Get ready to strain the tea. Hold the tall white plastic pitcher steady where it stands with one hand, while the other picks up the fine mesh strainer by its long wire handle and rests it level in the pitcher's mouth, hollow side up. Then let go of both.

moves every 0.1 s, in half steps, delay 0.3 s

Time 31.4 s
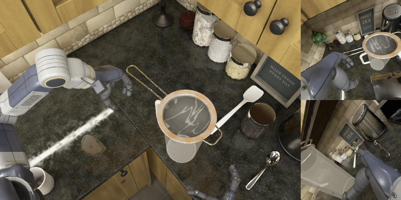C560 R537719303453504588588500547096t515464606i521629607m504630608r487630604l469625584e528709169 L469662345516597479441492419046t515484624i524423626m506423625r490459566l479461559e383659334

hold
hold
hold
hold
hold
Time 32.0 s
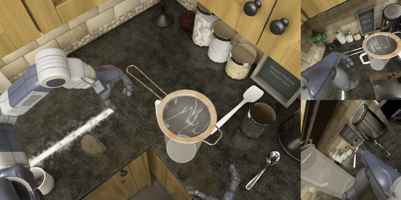C560 R537719303453504588588500547096t515464606i521629607m504630608r487630604l469625584e528709170 L469662345516597479441492419046t515484624i524423626m506423625r490459566l479461559e383659334

done
